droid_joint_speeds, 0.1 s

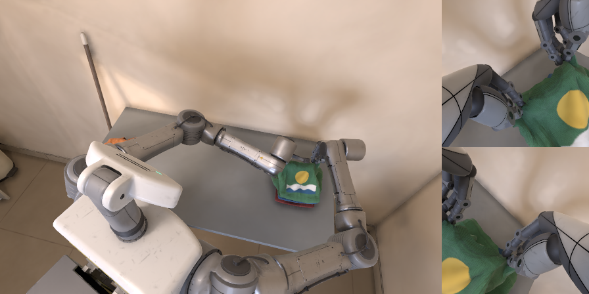R joints 54 47 -43 81 73 -64 -1, 769 -263 156, -8 2 -100, 80 60 -5, 0, tips 19 50 132, 32 58 135, 7 60 136, -11 52 132. L joints 79 9 -79 79 44 -87 106, 684 -149 153, -3 -8 -100, -96 -29 5, 0, tips 19 -54 131, 29 -63 136, 6 -59 135, -11 -55 131. Torso joints 823. Base. Camera -24 -280 1104, 52 34 -79, 56 -83 1

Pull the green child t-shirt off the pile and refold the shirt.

[-0.13, 0.22, 0.19, 0.40, 0.08, 0.04, 0.06, 1.00, 0.000, 0.000, 0.000, 0.000, 0.000, 0.000, 0.000, 0.000, 0.000, 0.000, 0.000, 0.000, 0.07, 0.05, 0.05, 0.22, -0.08, -0.22, 0.15, 1.00, 0.000, 0.000, 0.000, 0.000, 0.000, 0.000, 0.000, 0.000, 0.000, 0.000, 0.000, 0.000, 0.000, 0.000, 0.000, 0.00]
